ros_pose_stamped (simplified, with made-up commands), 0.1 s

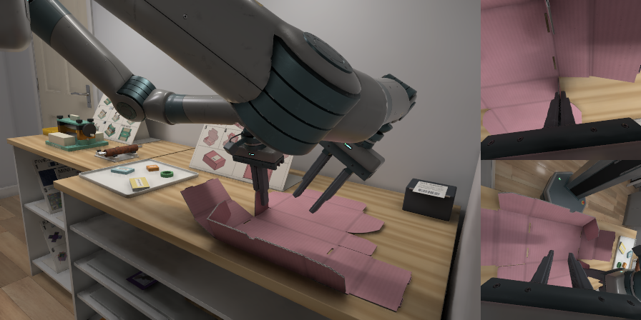R 596 -272 116, -24 45 -86, -27 82 50, 37. L 628 -80 42, 26 9 -96, -34 94 0, 2. Base. Camera 104 -730 375, 55 80 -26, 83 -56 4
right_pose: {position: {x: 0.5965, y: -0.2717, z: 0.1163}, orientation: {x: 0.166, y: -0.951, z: -0.249, w: 0.084}}
right_gripper: {position: 0.0367}
left_pose: {position: {x: 0.6283, y: -0.0797, z: 0.0419}, orientation: {x: -0.169, y: 0.976, z: 0.022, w: 0.138}}
left_gripper: {position: 0.0020}
base: {forward: 0.0000, left: 0.0000, turn_left: 0.000}

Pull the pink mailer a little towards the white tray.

right_pose: {position: {x: 0.5759, y: -0.2475, z: 0.1161}, orientation: {x: 0.169, y: -0.949, z: -0.251, w: 0.085}}
left_pose: {position: {x: 0.6076, y: -0.0556, z: 0.0418}, orientation: {x: -0.168, y: 0.976, z: 0.024, w: 0.137}}
left_gripper: {position: 0.0003}
base: {forward: 0.0001, left: -0.0001, turn_left: 0.000}
